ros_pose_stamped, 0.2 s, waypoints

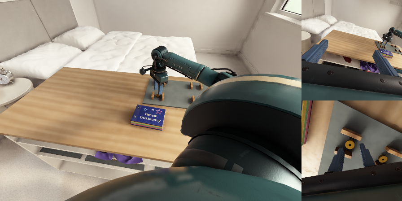R 448 -477 54, 0 0 -100, 95 -31 0, 38. L 390 371 311, 65 -76 -7, -76 -65 -1, 110. Base. Head -45 44. Camera 87 -58 502, 51 -51 -69, -71 -71 0
right_pose: {position: {x: 0.4480, y: -0.4767, z: 0.0543}, orientation: {x: -0.808, y: -0.589, z: 0.000, w: 0.002}}
right_gripper: {position: 0.0376}
left_pose: {position: {x: 0.3897, y: 0.3714, z: 0.3106}, orientation: {x: 0.663, y: -0.309, z: 0.621, w: 0.282}}
left_gripper: {position: 0.1100}
base: {forward: 0.0000, left: 0.0000, turn_left: 0.000}
head: {pan: -0.786, tilt: 0.767}

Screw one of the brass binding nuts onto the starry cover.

right_pose: {position: {x: 0.4467, y: -0.4752, z: 0.0539}, orientation: {x: -0.854, y: -0.520, z: 0.001, w: 0.002}}
left_pose: {position: {x: 0.3896, y: 0.3714, z: 0.3107}, orientation: {x: 0.663, y: -0.309, z: 0.621, w: 0.282}}
base: {forward: 0.0001, left: 0.0000, turn_left: 0.000}
head: {pan: -0.784, tilt: 0.767}
